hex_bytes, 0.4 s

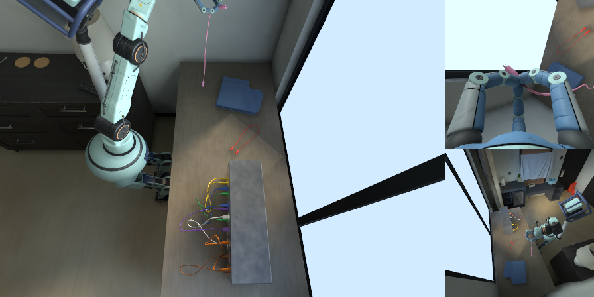R 10 519 883, 78 56 -27, -49 82 29, 1, tips 0 -8 130, 9 2 134, -8 2 134. Base. Camera 1208, 4 89 45, 100 -5 0

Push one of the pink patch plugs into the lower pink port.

BD34069DE8E08DD7B1FFF800800800800800800800800800800800800
